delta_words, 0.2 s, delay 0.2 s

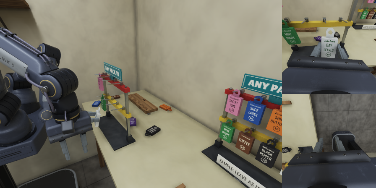R -208 335 354, 0 100 0, -84 0 -54, 40. L -253 412 687, 88 28 39, 39 6 -92, 50. Base. Camera 559, -1 38 92, 100 2 0

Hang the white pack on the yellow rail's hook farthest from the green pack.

R right 0 L right 57 up 10 near 43 tipaway 4 ccw 8 tipright 13 close 5 B500500500
